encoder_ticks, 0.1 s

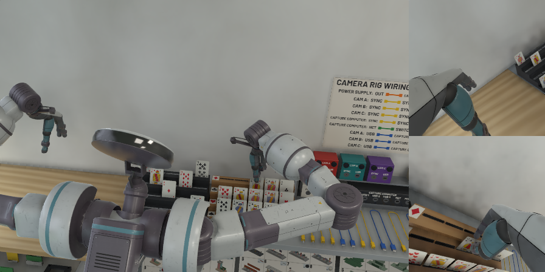R joints 140 67 -90 115 -106 87 -126, 704 -348 140, -17 -8 -98, 98 -15 -15, 3, tips 21 41 153, 24 75 155, 9 54 90. L joints 123 96 -44 128 96 -92 34, 490 450 305, 0 0 -100, -100 0 0, 119, tips 21 14 152, 30 -130 154, 6 -130 154. Torso joints 279. Camera -953 -417 1117, 88 16 -44, 20 -98 4
3639,2813,1021,3359,840,3041,614,3,21,41,153,24,75,155,9,54,90,3445,3137,1544,3508,3143,1001,2438,119,21,14,152,30,-130,154,6,-130,154,279

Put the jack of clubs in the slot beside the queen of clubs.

3655,2795,1029,3348,856,3061,615,3,22,41,153,24,75,155,9,54,92,3445,3138,1544,3508,3144,1002,2437,119,21,14,152,30,-130,154,6,-130,154,279
